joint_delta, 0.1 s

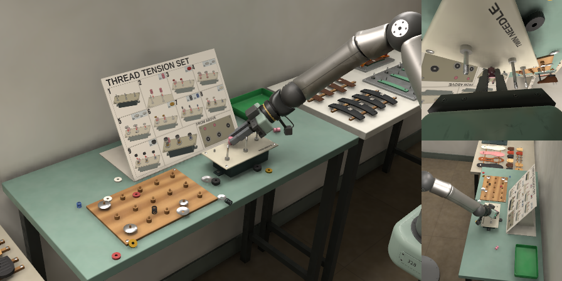R joints 117 46 32 101 59 25 -117, 145 -626 922, 63 -43 -65, 56 83 0, 15. Torso joints 517. Base. Camera 1103 297 1685, -59 -63 -50, -75 66 4

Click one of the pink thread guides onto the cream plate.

R499501498500499500501492 B500500500
